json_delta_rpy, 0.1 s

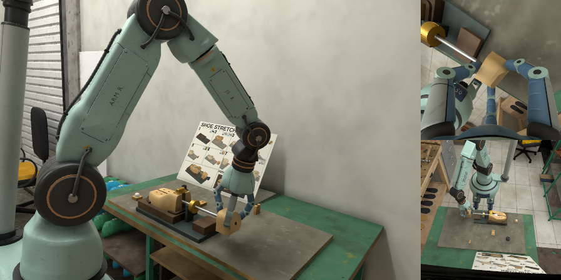R 368 -95 98, 0 22 -98, 1 -98 -22, 52, tips 0 -29 146, 32 19 146, -31 19 146. Base. Camera -269 -555 465, 75 64 -20, 66 -75 5

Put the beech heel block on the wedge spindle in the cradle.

{"arm": {"position": {"x": 0.2, "y": 2.4, "z": -0.2}, "grip": 0.26}}
